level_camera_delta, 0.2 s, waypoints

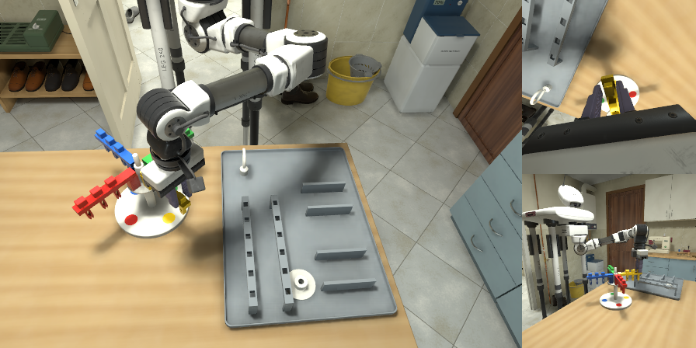R -137 581 403, -2 100 1, -64 -1 -77, 26. Base. Camera 761, 4 78 63, 100 -5 0

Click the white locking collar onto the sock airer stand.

R500490500 B500500500
